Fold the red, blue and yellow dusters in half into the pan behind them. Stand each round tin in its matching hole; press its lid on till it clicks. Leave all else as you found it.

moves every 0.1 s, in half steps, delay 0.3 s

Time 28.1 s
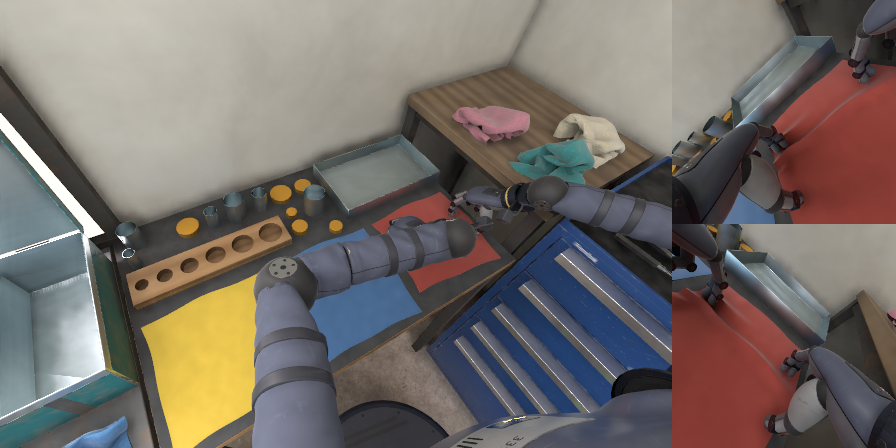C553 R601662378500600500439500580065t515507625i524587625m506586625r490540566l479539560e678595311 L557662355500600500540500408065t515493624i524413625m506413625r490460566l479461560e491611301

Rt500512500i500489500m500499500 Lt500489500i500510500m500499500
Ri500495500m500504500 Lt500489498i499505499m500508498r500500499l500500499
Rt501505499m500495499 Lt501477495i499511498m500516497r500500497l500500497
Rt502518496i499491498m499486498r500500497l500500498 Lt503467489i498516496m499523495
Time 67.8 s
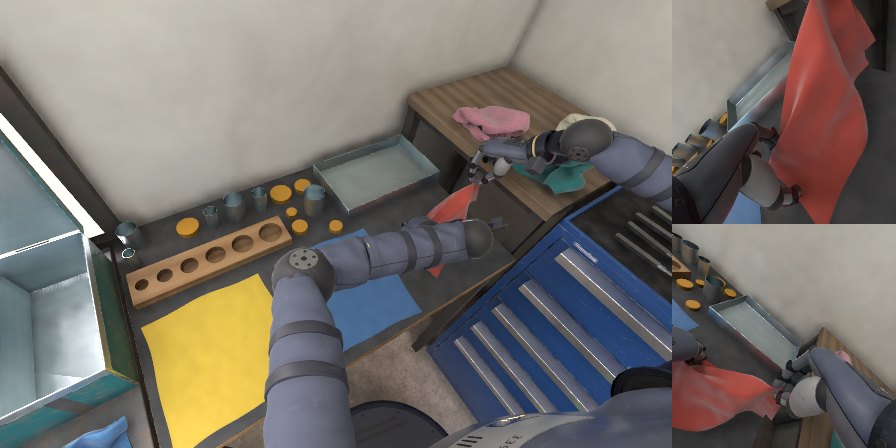C553 R595627382495600507439492579000t517541623i524555625m506553624r490543556l479542551e677588313 L564662354500600500540500408047t515485624i523422626m506424625r490460566l479461560e498608303

Lt500496500i500506500m500505500
Lt500496500i500506500m500505500
Lt500496500i500506500m500505500
Lt500496500i500506500m500505500
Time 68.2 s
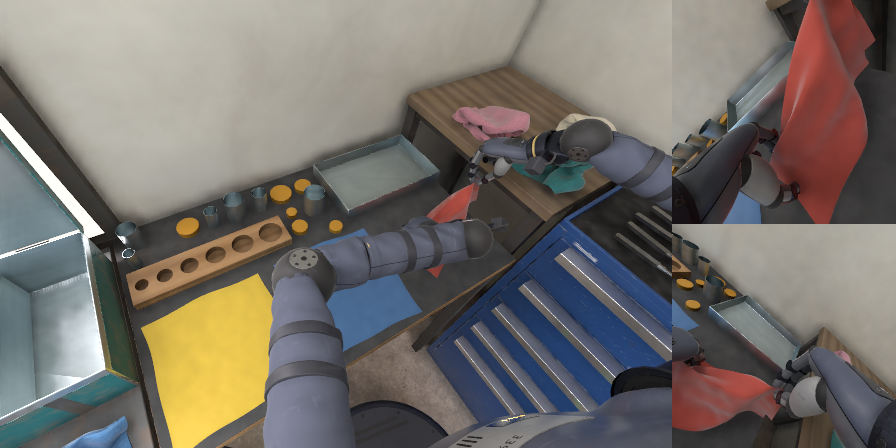C553 R595627382495600507439492579000t517541623i524555625m506553624r490543556l479542551e677588313 L564662354500600500540500408036t515480624i523428626m506430625r490460566l479461560e498608303

Lt500495500i500506500m500505500
Lt500495500i500507500m500505500
Lt500495500i500507500m500505500
Lt500495500i500507499m500505500
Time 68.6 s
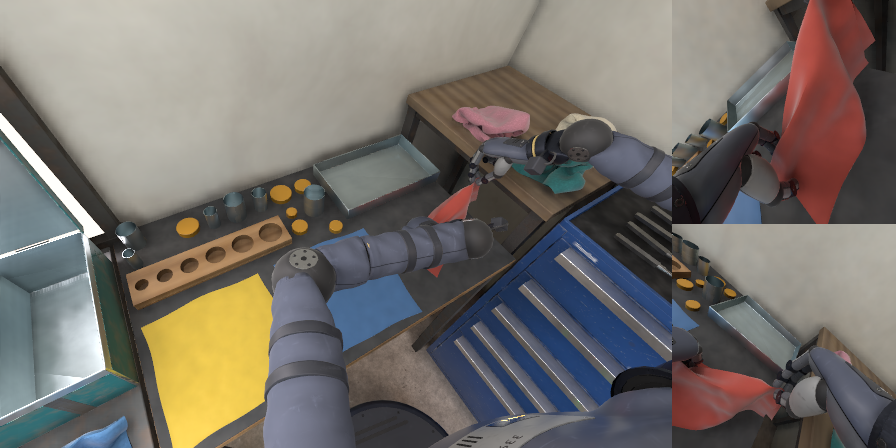C553 R595627382495600507439492579000t517541623i524555625m506553624r490543556l479542551e677588313 L564662354500600500540500408027t515476625i524433626m506436625r490460566l479461560e498608303

Lt500495500i500508499m500505500
Lt500495500i500507500m500505500
Lt500495500i500505500m500506500
Lt500494500i500506500m500506500
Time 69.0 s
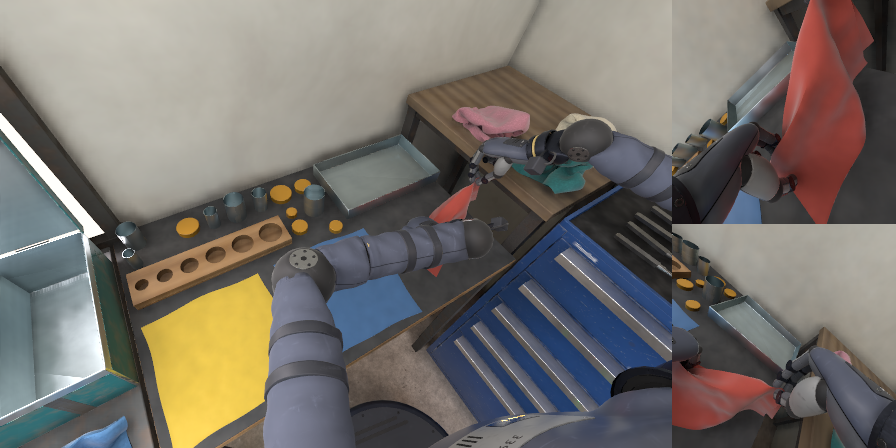C553 R595627382495600507439492579000t517541623i524555625m506553624r490543556l479542551e677588313 L564662354500600500540500408012t515470625i524443625m506442626r490460566l479461560e498608303

Lt500494500i500507499m500506500
Lt499494500i500507499m500506500
Lt500495499m500504499
Lt500489497i498505498m499505497l500500499
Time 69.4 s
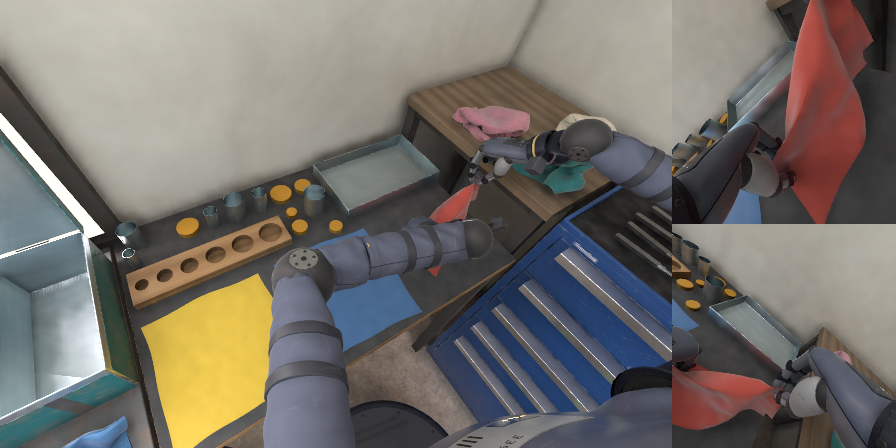C553 R595627382495600507439492579000t517541623i524555625m506553624r490543556l479542551e677588313 L564662354500600500540500408004t515467625i524448626m507448626r490460566l479461560e498608303

Lt501483495i497507497m499508496r500500497l500500498
Lt501479493i497508497m499509495l500500497
Lr500500497l501500497
L498502499r500500497
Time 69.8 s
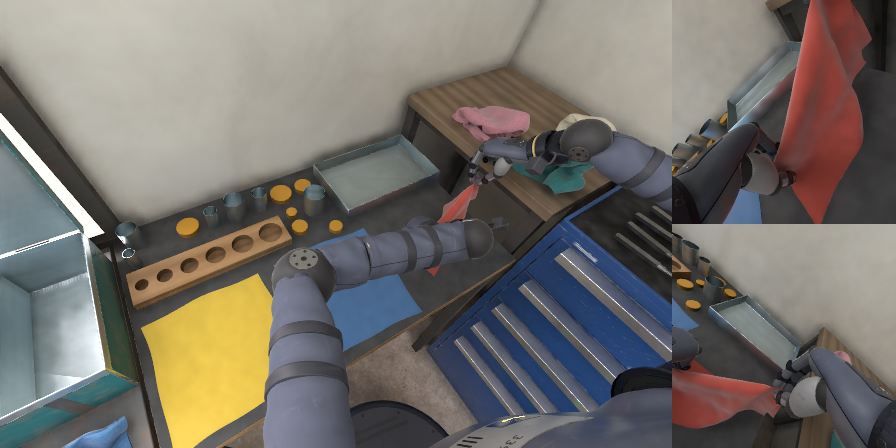C553 R595627382495600507439492579000t517541623i524555625m506553624r490543556l479542551e677588313 L564662354500600500539500408000t515466626i523453625m506450626r490460565l479461559e498608303

Lr500500497l501499497
Lr500500497
Lr500500497l500500498
Lr500499497l500500498
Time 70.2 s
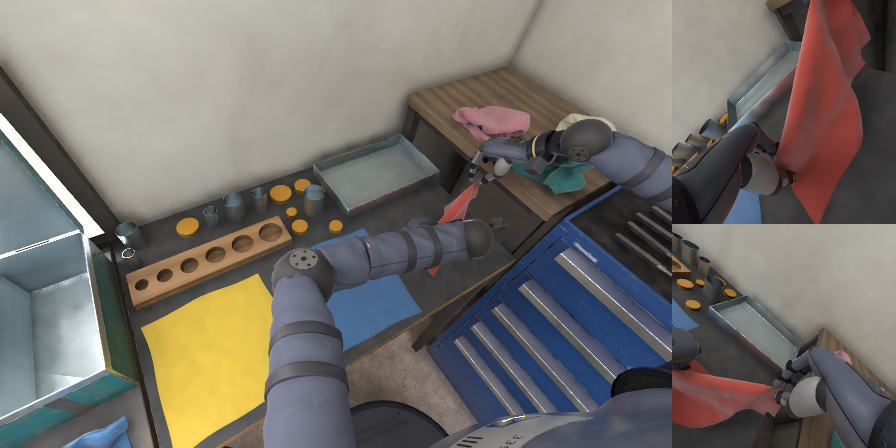C553 R595627382495600507439492579000t517541623i524555625m506553624r490543556l479542551e677588313 L564662354500600500540500408000t515466625i523452625m507450626r490460561l479461555e498608303

hold
Ll500499498
Lr499499499
L501502498l500499499
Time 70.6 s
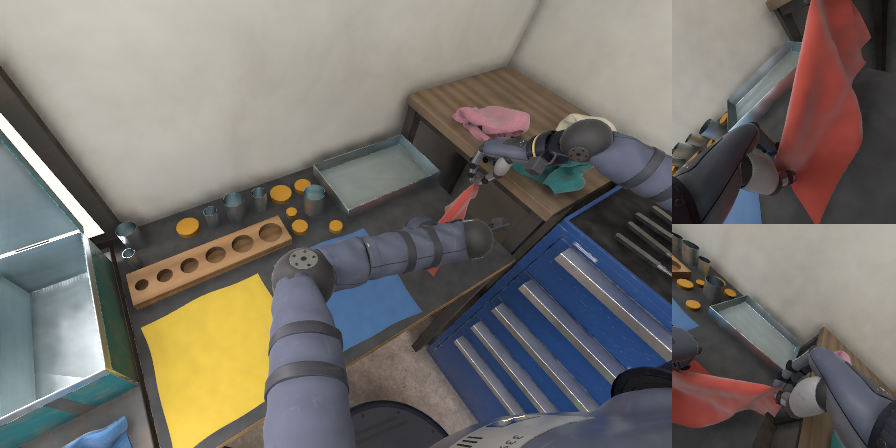C553 R595627382495600507439492579000t517541623i524555625m506553624r490543556l479542551e677588313 L564662354500600500540500408000t515466625i523452625m507450626r491459557l479460552e498608303

Lr499499499l500499499
Lr500499499
Lr500498499
Ll500499500
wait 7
L499502497
hold
L501502498
hold
hold
hold
hold
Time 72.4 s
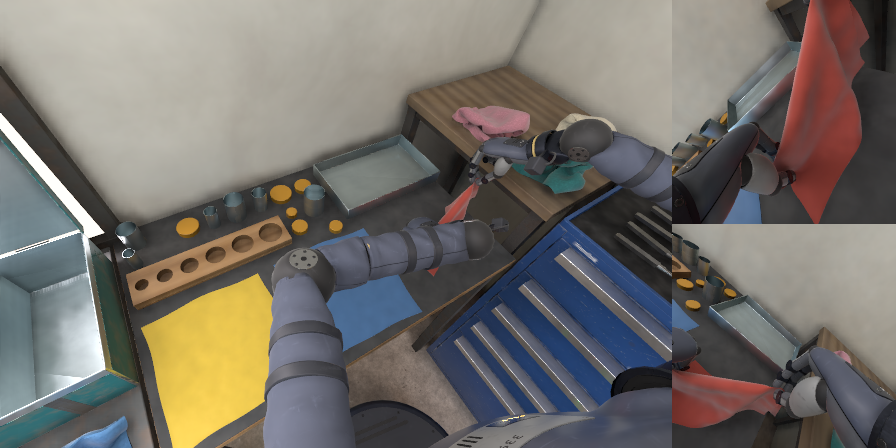C553 R595627382495600507439492579000t517541623i524555625m506553624r490543556l479542551e677588313 L564662354500600500540500408000t515466625i523452625m507450626r490457556l478458551e498608303

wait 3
L501498498
L499494497
L498486499
L496478503
L495472504
L494470503498500499500
L494470503
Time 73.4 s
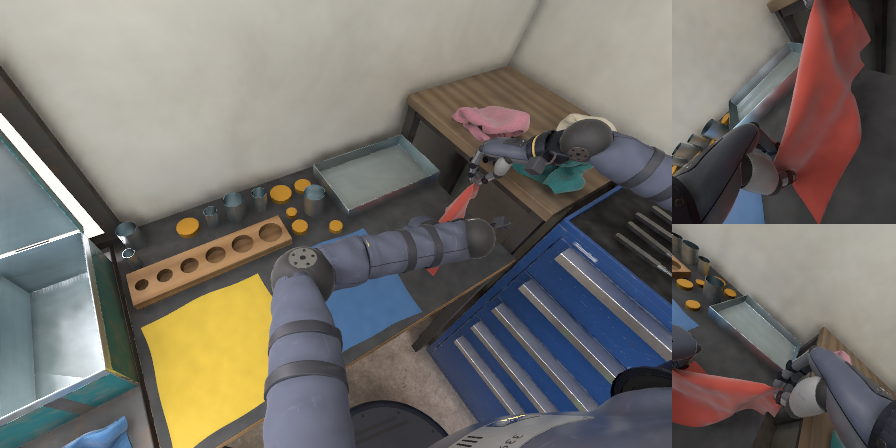C553 R595627382495600507439492579000t517541623i524554625m506553624r490543556l479542551e677588313 L564659354500600500540500408000t515466625i523452625m507450626r490457556l478458551e497607303

L492470502
L490472501
L489474503502500501500e487478502
L487472502
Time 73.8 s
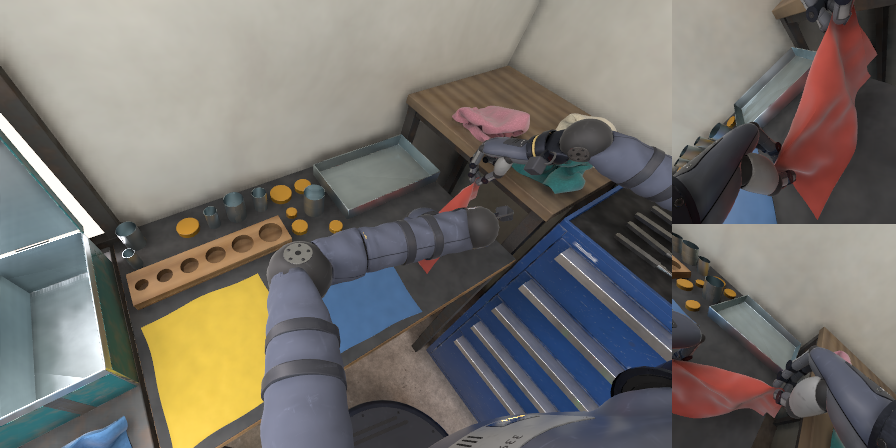C553 R595627382495600507439492579000t517541623i524554625m506553624r490543556l479542551e677588313 L562652354500600499540499408000t515466625i523452625m507450626r490457556l478458551e496604304

L486472501504500502500
R497498501 L484474500504500502500
L483472502504500502500
R497498501 L483474502504500502500
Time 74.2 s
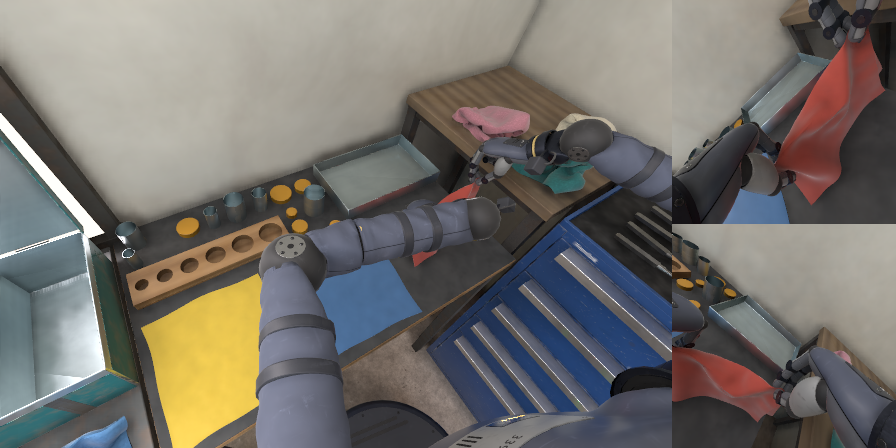C553 R595627382495600507439492579000t517541623i524554625m506553624r490543556l479542551e677588313 L560647355499600501539501408000t515466625i523452625m507450626r490457556l478458551e493600304

R499498502 L485474503504500502500
R499496502 L485474503504500500500e484468500
R498496499502500501500 L485474503504500500500e484460500
R498498499 L485472506504500502500e487464499
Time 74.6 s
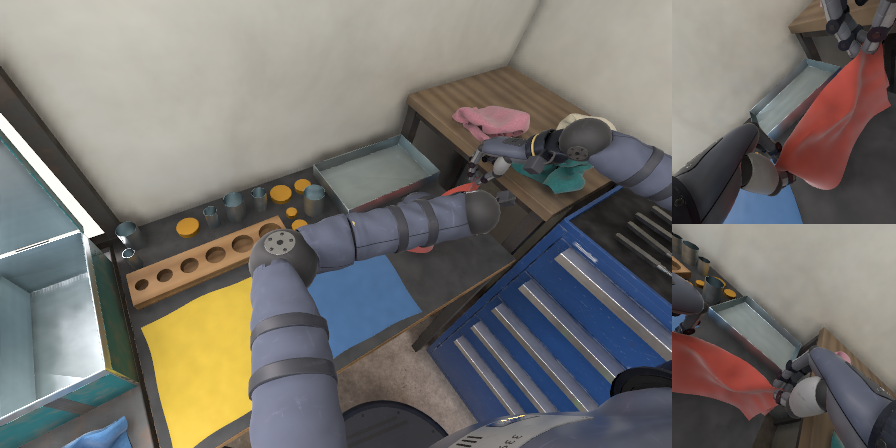C553 R595626382495600507439492579000t517541623i524554625m506553624r490543556l479542551e677588313 L556641356498600504539504408000t515466625i523452625m507450626r490457556l478458551e490597304

R497498501 L486472504504500502500
R497498501502500501500 L488476505504500502500
R497496501 L490480506504500502500
L491486504
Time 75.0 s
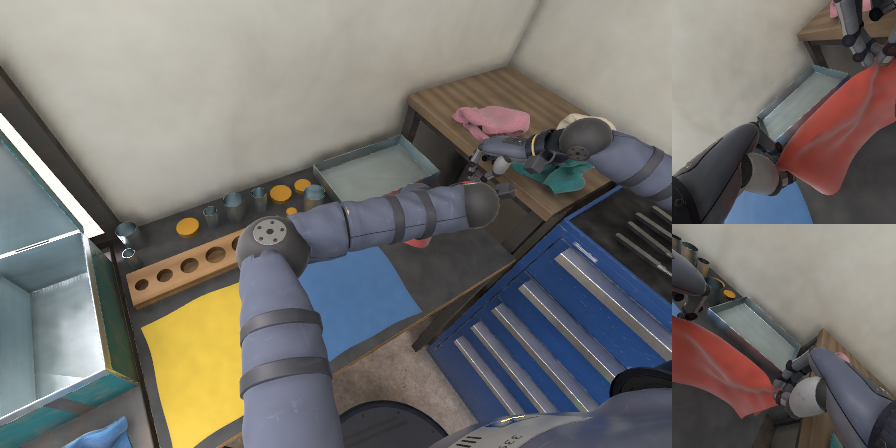C553 R594626382495600507439491579000t517541623i524554625m506553624r490543556l479542551e677589313 L553635357497600507539507408000t515466625i523452625m507450626r490457556l478458551e487590304

L495492502502500501500
hold
hold
hold
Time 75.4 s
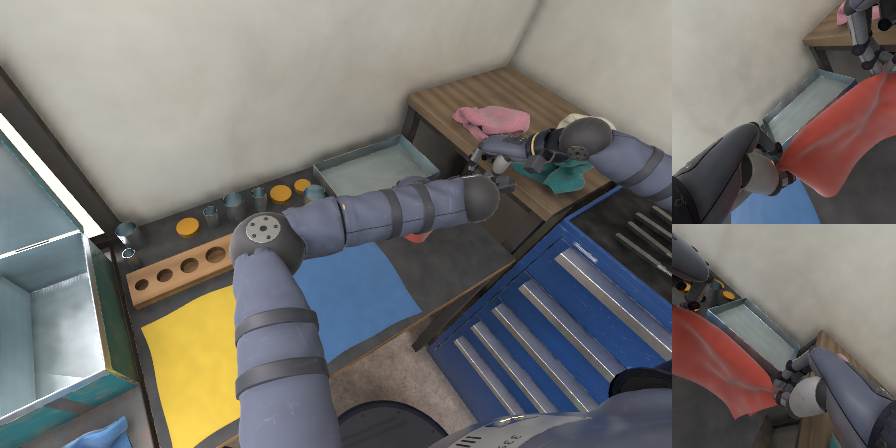C553 R594625382494599508439490579000t517541623i524554625m506553625r490543556l479542551e677589313 L551632358496600509539509409000t515466625i523452625m507450626r490457556l478458551e486588303

L500498500
hold
hold
hold
hold
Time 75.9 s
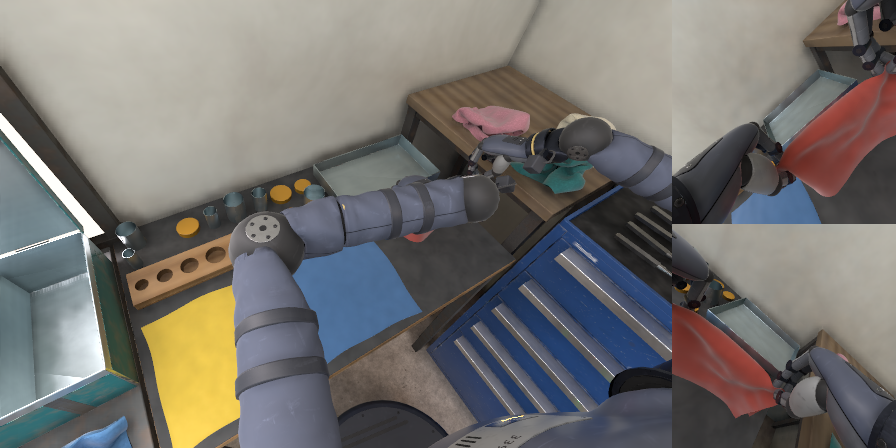C553 R594625382494599508439490579000t517541623i524554625m506553625r490543556l479542551e677589313 L551632358496600509539510409000t515466625i523452625m507450626r490457556l478458551e486588303

R497498505501500503500 L496498503502500501500
R494494511 L492494510
R489488519504500502500 L488490518504500502500
R485484528507500504500 L481486526506500501500
R479482534506500506500e482494520 L477484533508500502500
R479482539506500506500e482492520 L474482538510500503500
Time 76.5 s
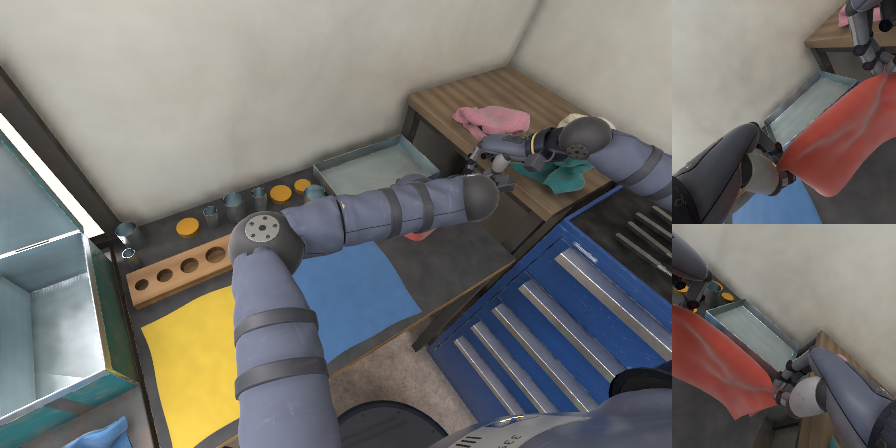C553 R593625384493599509440489579000t517541623i524554625m506553625r490543556l479542551e676589315 L550631359495599510539511409000t515466625i523452625m507450626r490457556l478458551e486587303

R476484539509500505500 L474484538509500505500
R478488540509500505500 L474486538507500504500
R477492542508500507500 L473490540510500503500
R477494542508500507500 L475494541510500503500
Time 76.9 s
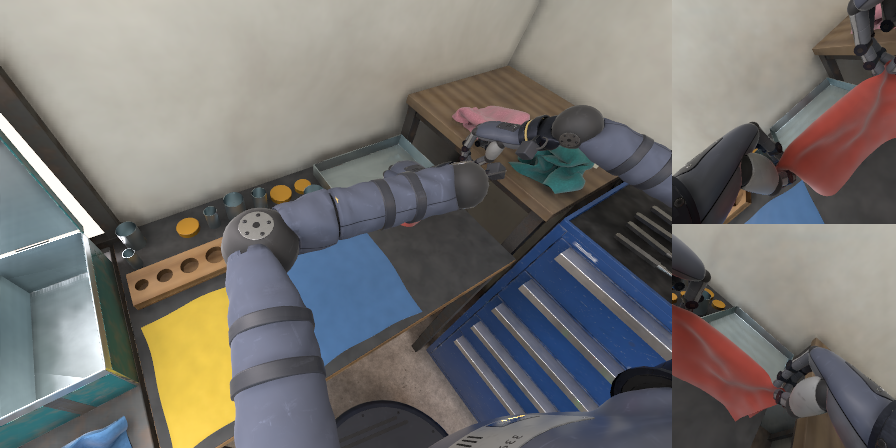C553 R588620393489598514440482578000t517541623i524555625m506553625r490543556l479542551e671588319 L544627368493598516539518410000t515466625i523452625m507450626r490457556l478458551e484585303

R475496541509500505500 L475498541510500503500
R475498541509500505500 L475498541510500503500
R475498541508500507500 L473500540509500505500e496494498
R475500541508500507500 L475500541509500505500
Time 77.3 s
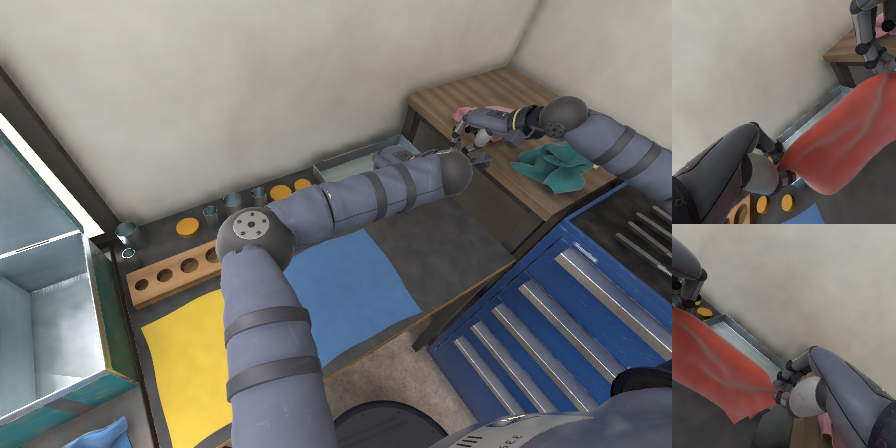C553 R583619401485597519441476577000t517541623i524555625m506553625r490543556l479542551e666589324 L539625376490597522538524411000t515466625i523452625m507450626r490457556l478458551e483585303

R475500541509502505500 L475498541510500503500
R474498543509502505500 L475500541508500502500
R474498543508500507500 L474500543510500503500
R474498543508500507500e470500518 L474498543510500503500
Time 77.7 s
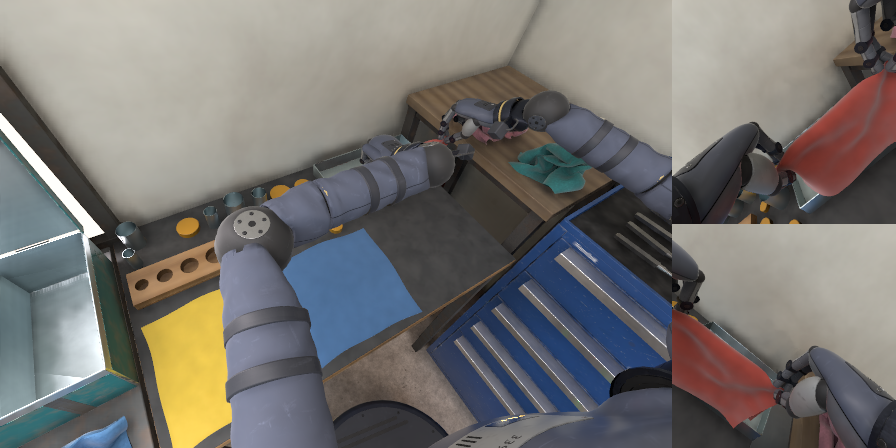C553 R578619411481595524442469575000t517541623i524555625m506553625r490543556l479542551e660591329 L534625386487595528538531413000t515466625i523452625m507450626r490457556l478458551e483585303

R477500542506500506500 L475498541509500505500
R477498542507500504500 L475500541509500505500
R474500543509500505500 L475502541510500503500
R474500543509500505500 L474500543508500502500
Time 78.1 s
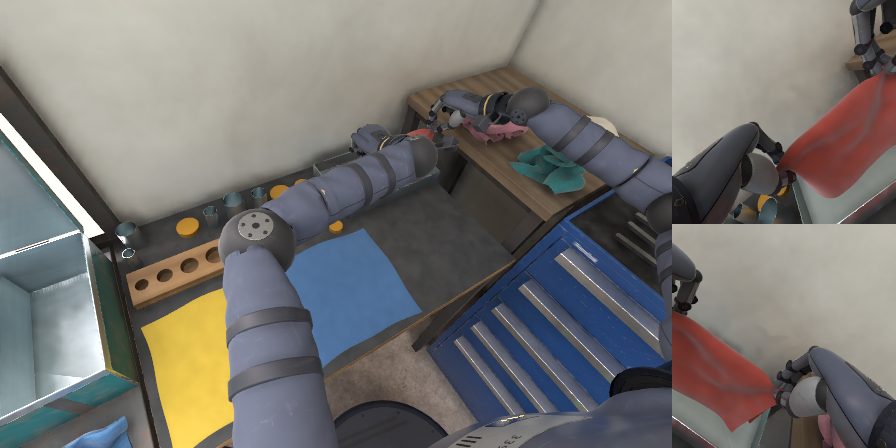C553 R571618422477593530444462574000t517541623i524555625m506553625r490543556l479542551e652592333 L527625396485593534537538415000t515466625i523452625m507450626r490457556l478458551e484586303

R475502541508500507500 L474500543508500502500
R474500543508500507500 L476500544510500503500
R472504546509502505500 L475502546511502504500
R471506548509502505500 L471506548510500503500
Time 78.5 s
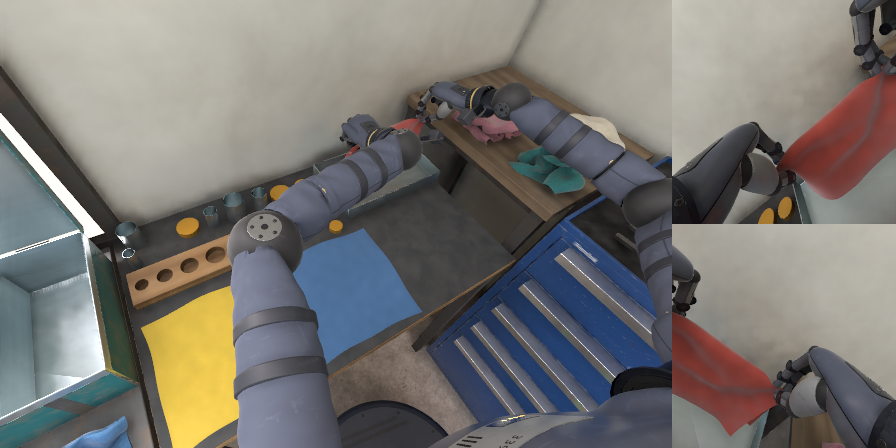C553 R566618430474590534445457571000t517541623i524555625m506553625r490543556l479542551e643594337 L522625405483591539536542417000t515466625i523452625m507450626r490457556l478458551e487588304

R471508548508500507500t499505498i499496498m500497499 L470512545510500503500
R476512544508500507500 L474512543509500505500
R483518532t499506498i499495498m500496498 L480516532505500503500
R488522521t499508497 L488520521504500502500
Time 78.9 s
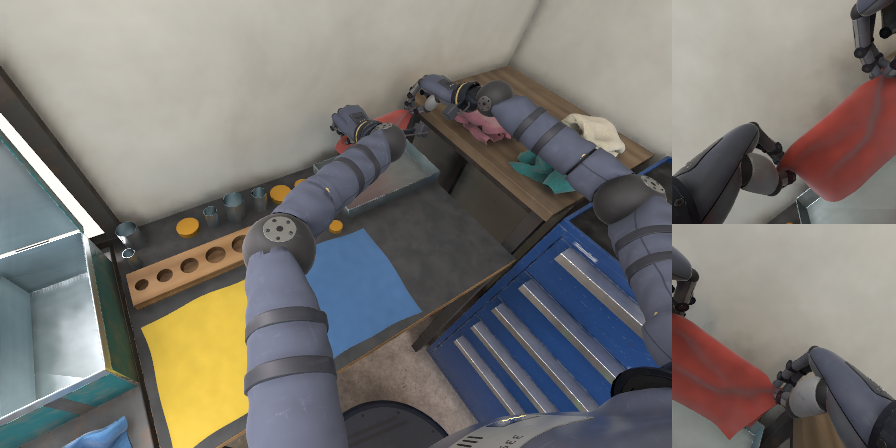C553 R560619440470587539447451569000t517541623i524555625m506553625r490543556l479542551e631596340 L517626415481587545535549420000t515466625i523452625m507450626r490457556l478458551e493591305

R492528514t499505499i499496499m500497499 L493528512
R494534506502500501500 L497534505
R498530504 L496528503
R501518503t499505498 L499516502
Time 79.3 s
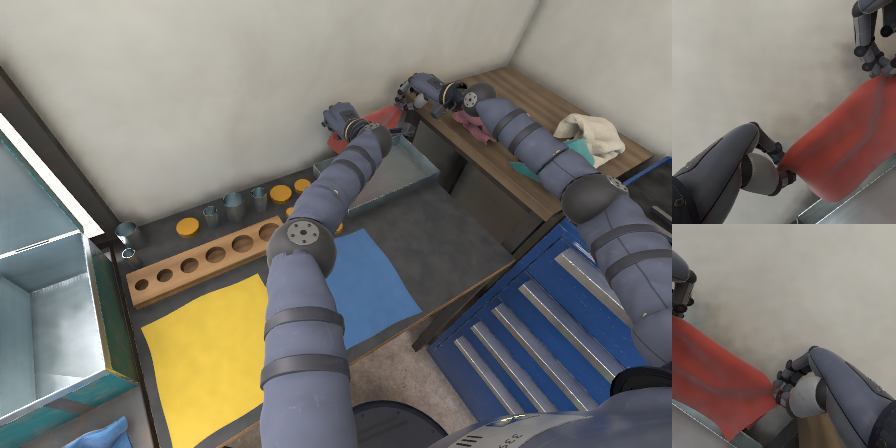C553 R556624447468585541448448568000t517541623i524554625m506553625r490543556l479542551e622599342 L513630422479585548533552422000t515466625i523452625m507450626r490457556l478458551e499595305

R500508500m500496498 L501508498
hold
hold
hold
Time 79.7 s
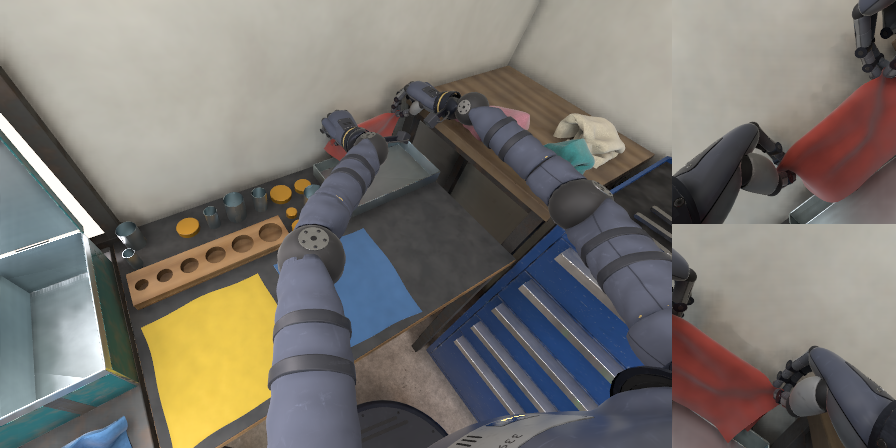C553 R556629448468585542448447567000t517541624i524555626m506553625r490543556l479542551e620602341 L512635423479585548533552422000t515466625i523452625m507450626r490457556l478458551e501597305

hold
L500498500
hold
hold
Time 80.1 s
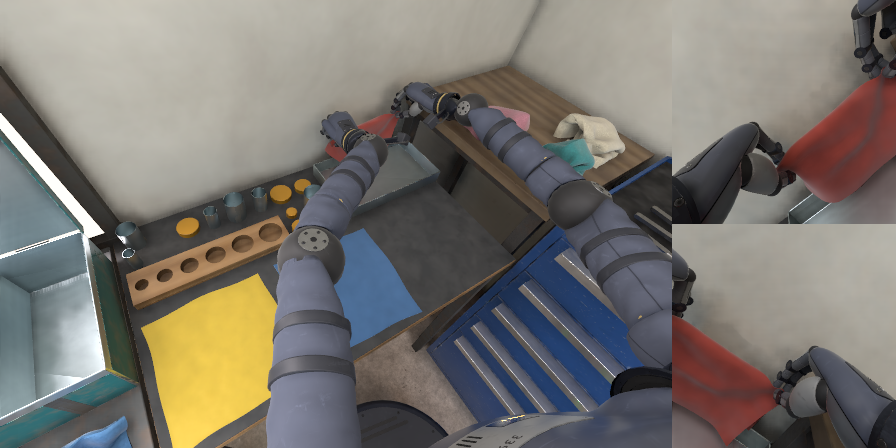C553 R556629448468585542448447567000t517541624i524554625m506552625r490543556l479542551e620602341 L512636422479585548534552422000t515466625i523452625m507450626r490457556l478458551e500597305

hold
hold
hold
hold
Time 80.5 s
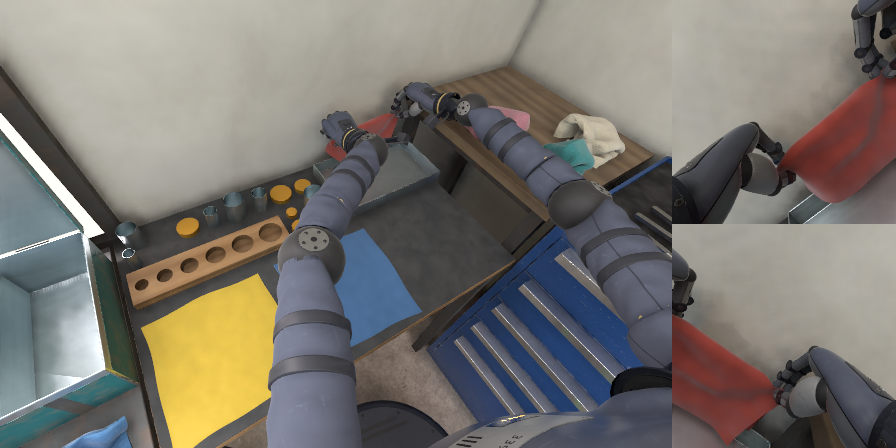C553 R556629448468585542448447567000t517541624i524554625m506552625r490543556l479542551e620602341 L512635422479585548534552422000t515466625i523452625m507450626r490457556l478458551e501597305

hold
hold
R502502496 L501502498
R503506495 L502504496
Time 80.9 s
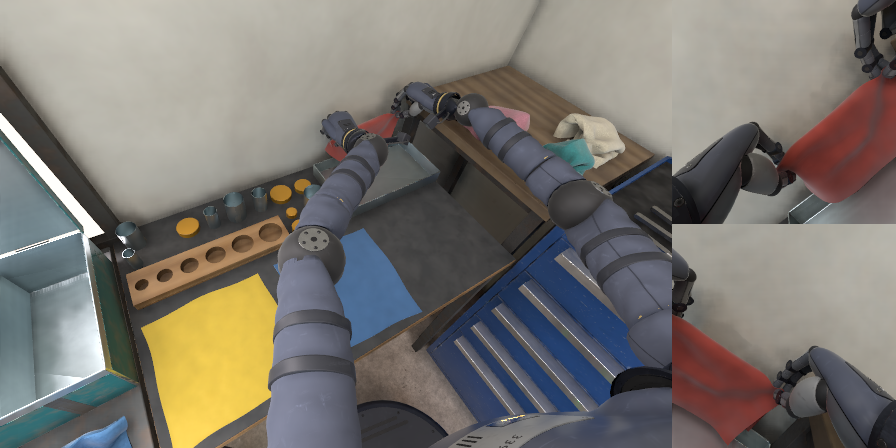C553 R556629448468585542448447567000t517541624i524554625m506552625r490543556l479542551e620602341 L512635422479585548534552422000t515466625i523452625m507450626r490457556l478458551e501597305

R505510491498500499500 L504508493498500499500
R507512488497500496500 L507512488496500498500
R509516484497500496500e526494498 L508514486496500498500
R510518482496500498500e526496498 L509516484496500498500
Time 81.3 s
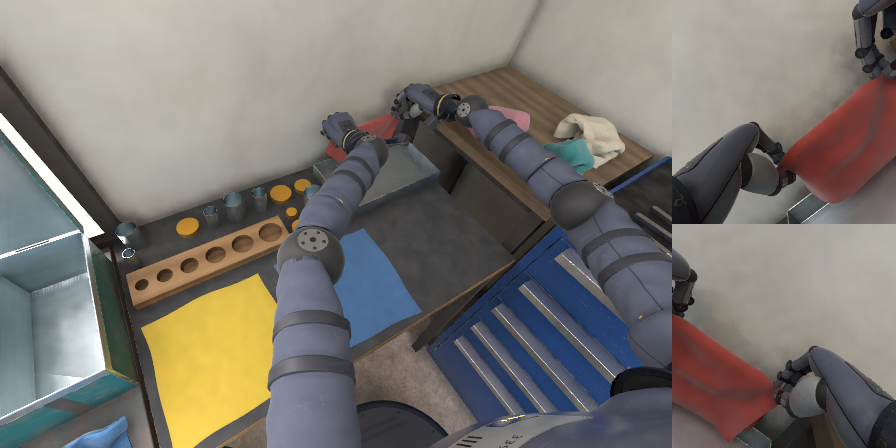C553 R557630447468585541448447568000t517541624i524554625m506552625r490543556l479542551e622603341 L513636422479585547534552421000t515466625i523452625m507450626r490457556l478458551e500598305

R511516483495500497500 L509516484495500497500
R510518482495500497500 L509516484495500497500
R510518482495500497500 L509516484495500497500
R511520481496500495500 L509518484495500497500
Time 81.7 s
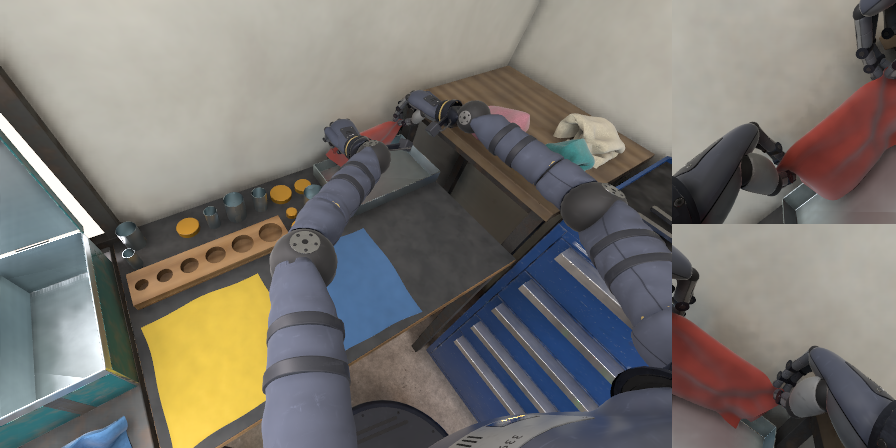C553 R559634443470587539447451569000t517541624i524554625m506552625r490543556l479542551e627602340 L515640418480587545535549420000t515466625i523452625m507450626r490457556l478458551e497599305

R511518481496500495500 L509516484495500497500
R510518482495500497500 L509516484494500499500
R510518482495500497500 L509514484494500499500
R510518482496500495500 L510514485495502497500
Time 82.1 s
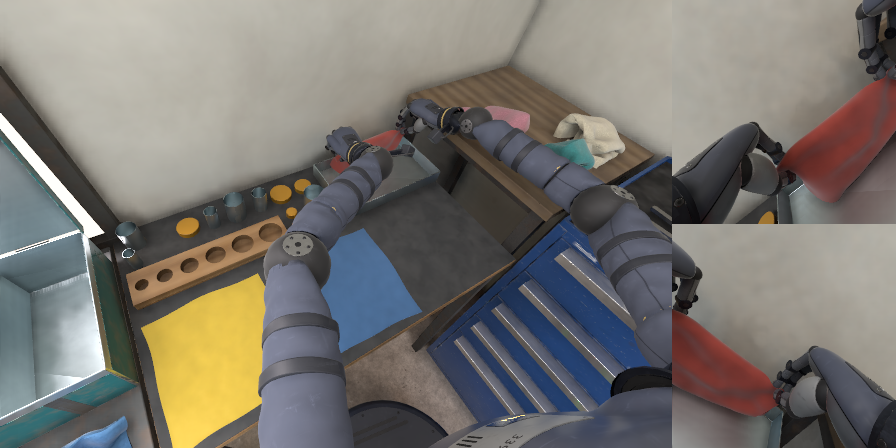C553 R561638439472589536446454571000t517541624i524554625m506552625r490543556l479542551e632603339 L517644415482589541536545418000t515466625i523452625m507450626r490457556l478458551e495600304

R511516481494500494500 L509514484493500496500
R511516481493500496500 L507514483493500496500
R511516481493498496500 L509514484492500498500
R511516481494500494500 L509514484492500498500
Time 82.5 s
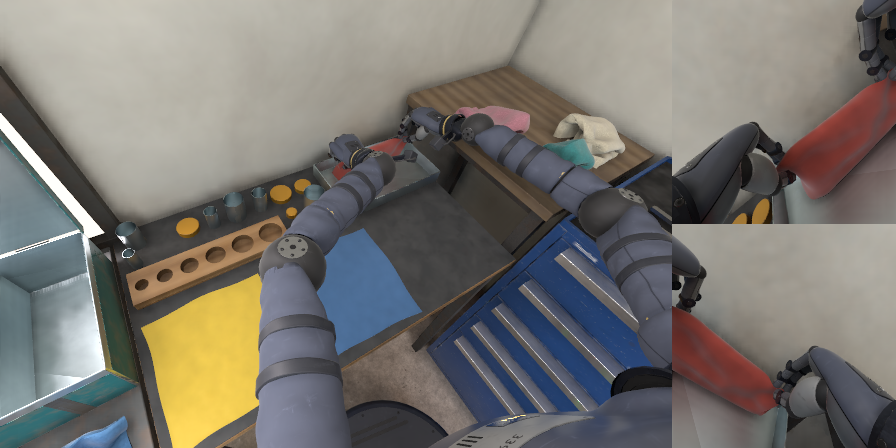C553 R563642435475591533445459573000t517541624i524554625m506552625r490543556l479542551e636603338 L519647411484591537536541416000t515466625i523452625m507450626r490457556l478458551e494601304

R511514481494500494500 L510512485493500496500
R511512481494500494500 L509510484493500496500
R511512481492500493500 L510510482491500495500
R511514481491500495500 L509510484490500497500
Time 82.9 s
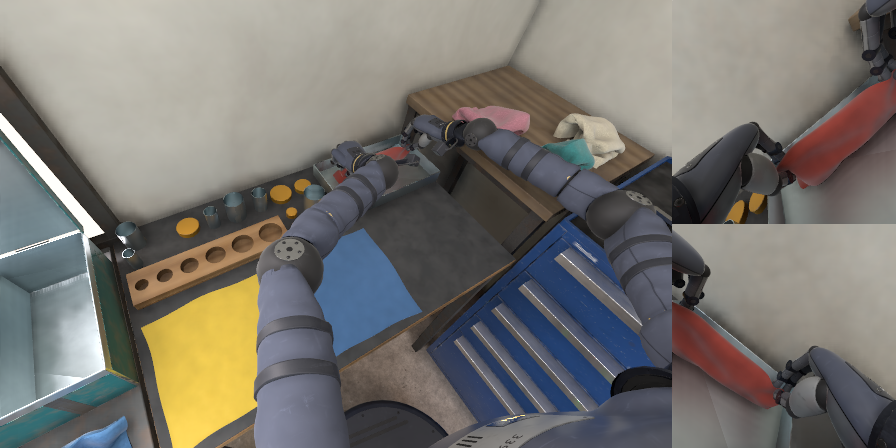C553 R566646431478593528443464574000t517541624i524554625m506552625r490543556l479542551e639603337 L521650408486594532537535414000t515466625i523452625m507450626r490457556l478458551e493602303

R511514481491500495500 L509508484490500497500
R512514479492500493500 L510508485491500495500
R513512480490500492500 L509508484489500494500
R512510479490500492500 L509508484489500496500
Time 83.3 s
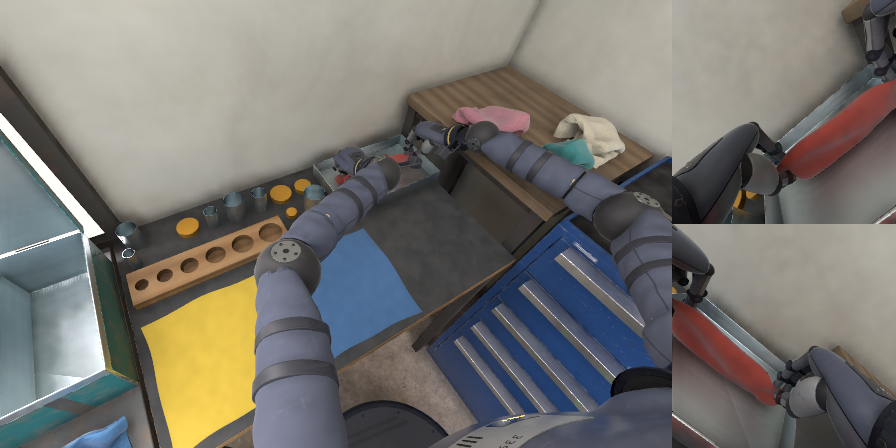C553 R568649427482596523442471576000t517541624i524554625m506552625r490543556l479542551e642603336 L523653404488596526538528412000t515466625i523452625m507451626r490457556l478458551e492603303

R510510482492500493500 L508508486490500497500
R509508484492498493500 L507506488491500495500
R506506489 L505504491493500496500e501494503
R504502493496500498500 L503502495
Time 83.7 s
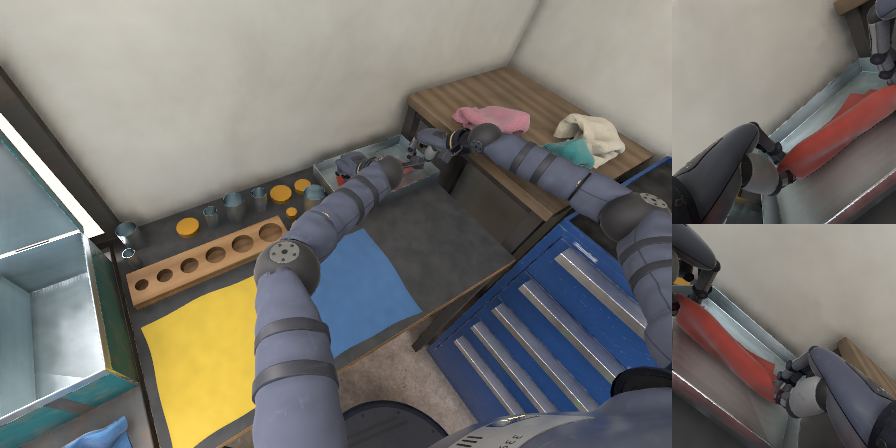C553 R571652422488598516441480578000t517541624i524554625m506552625r490543556l479542551e644602336 L525655400492598518539520410000t515466625i523452625m507451626r490457556l478458551e492603303

hold
hold
L498500499
hold
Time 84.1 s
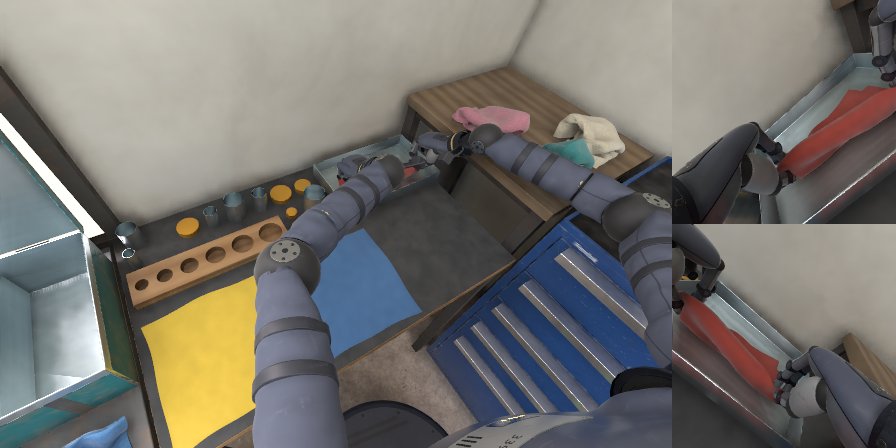C553 R572653420489599514440483578000t517541624i524554625m506552625r490543556l479542551e644602335 L526655399493599516539517410000t515466625i523452625m507451626r490457556l478458551e492603303

hold
R500502500 L500500500
R499506502e496494503 L499502502
R498510504 L498506504
R496512507 L497510505
R494518506 L497514505
R494520506 L495514504
